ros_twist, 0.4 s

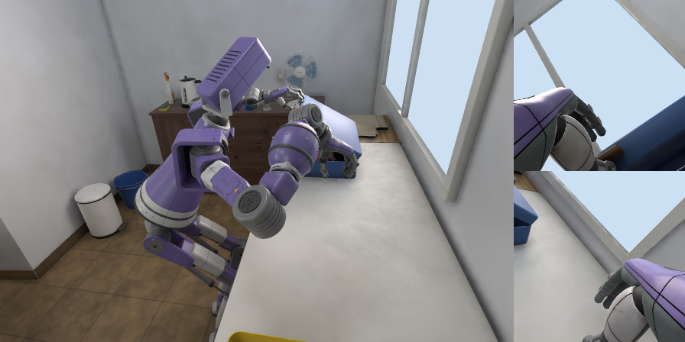R 470 -220 222, 0 0 -100, 99 17 0, 47, tips 15 16 124, 21 78 125, 4 78 125, -12 77 122. L 445 318 276, 77 -22 -60, -57 18 -80, 36, tips 15 -20 124, 21 -70 125, 4 -71 126, -13 -71 122. Base. Camera 228 -999 690, 0 87 -49, 100 -4 -7

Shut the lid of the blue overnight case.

right_twist: {linear: {x: 0.000, y: 0.000, z: 0.000}, angular: {x: 0.00, y: 0.00, z: 0.00}}
right_gripper: {position: 0.047}
right_thumb: {thumb_x: 0.000, thumb_y: 0.000, thumb_z: 0.000}
right_index: {index_x: 0.000, index_y: 0.000, index_z: 0.000}
right_middle: {middle_x: 0.000, middle_y: 0.000, middle_z: 0.000}
right_ring: {ring_x: 0.000, ring_y: 0.000, ring_z: 0.000}
left_twist: {linear: {x: -0.059, y: 0.015, z: -0.111}, angular: {x: -0.05, y: -0.19, z: -0.01}}
left_gripper: {position: 0.032}
left_thumb: {thumb_x: 0.000, thumb_y: -0.008, thumb_z: 0.001}
left_index: {index_x: 0.000, index_y: 0.000, index_z: 0.000}
left_middle: {middle_x: 0.000, middle_y: 0.000, middle_z: 0.000}
left_ring: {ring_x: 0.000, ring_y: 0.000, ring_z: 0.000}
cmd_vel: {linear: {x: 0.000, y: 0.000}, angular: {z: 0.000}}
